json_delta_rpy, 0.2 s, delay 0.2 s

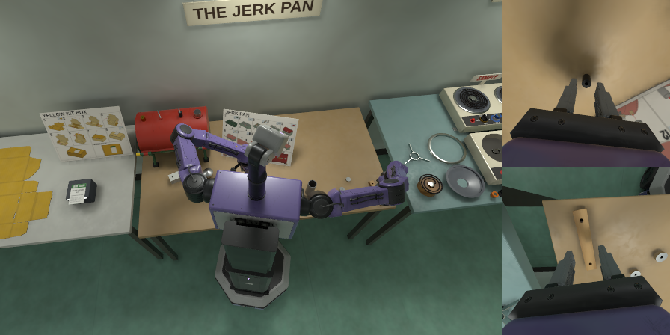R 387 -649 75, 0 0 -100, -40 92 0, 45. L 386 104 54, 0 0 -100, 75 66 0, 35. Base. Camera -418 -50 1591, 48 7 -88, 15 -99 0

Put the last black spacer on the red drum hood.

{"left": {"position": {"x": -0.2, "y": -0.2, "z": -3.2}}}
